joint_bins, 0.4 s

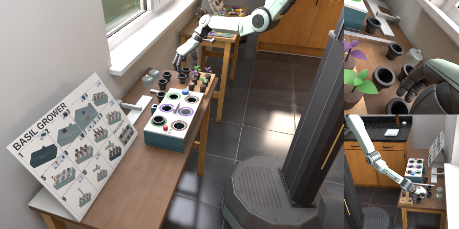R joints 47 22 57 37 -71 -81, 537 -311 47, 0 0 -100, 91 41 0, 61, tips 20 16 149, 31 96 150, 8 96 150, -13 49 80. Torso joints 822. Base. Camera 539 1018 730, 5 -80 -60, -100 -5 -1

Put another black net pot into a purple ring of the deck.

128 128 127 128 128 128 125 128 131 128 128 124 128 128 125 128 128 128 128 128 128 128 128
